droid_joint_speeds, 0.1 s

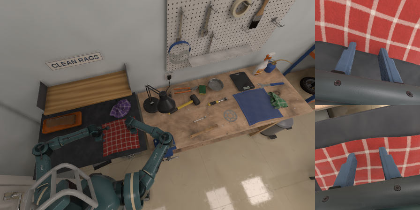R joints 81 41 -95 95 -99 79 -44, 483 -188 41, 1 1 -100, -99 -15 -2, 40. L joints 86 24 -104 93 85 -75 -15, 461 78 35, 0 1 -100, -99 -11 0, 40. Torso joints 473. Base. Camera 59 -371 1218, 47 -3 -88, -14 -99 -4

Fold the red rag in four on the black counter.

[-0.05, -0.05, -0.01, -0.14, 0.01, -0.04, -0.02, 0.64, -0.02, -0.03, 0.00, -0.05, -0.01, 0.01, -0.02, 0.64, 0.000, 0.000, 0.000, 0.00]
